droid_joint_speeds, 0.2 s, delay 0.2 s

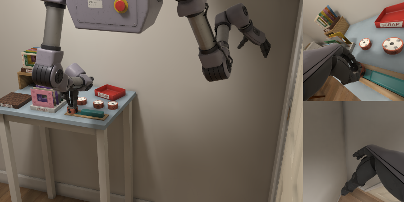R joints 13 19 106 -10 -91 91, 535 -443 341, 46 15 -88, 13 -99 -10, 96, tips 15 -12 123, 26 105 124, 5 106 125, -16 106 122, -40 102 103. L joints -23 5 92 -31 -50 66, 307 370 48, -1 0 -100, -67 -74 1, 34, tips 15 -22 124, 23 -71 125, 5 -72 125, -11 -40 66, -27 -38 59. Torso joints 781. Base. Camera -1211 -495 816, 88 27 -40, 29 -96 1

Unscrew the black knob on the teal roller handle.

[0.00, 0.00, 0.00, 0.00, 0.00, 0.00, 0.00, 0.000, 0.000, 0.000, 0.000, 0.000, 0.000, 0.000, 0.000, 0.000, 0.000, 0.000, 0.000, 0.000, 0.000, 0.000, -0.08, 0.60, 0.23, 2.21, 0.23, -2.73, 0.65, 0.000, 0.000, 0.000, 0.000, 0.000, 0.000, 0.000, 0.000, 0.000, 0.000, 0.000, 0.000, 0.000, 0.000, 0.000, 0.000, 0.000, 0.000, 0.00]
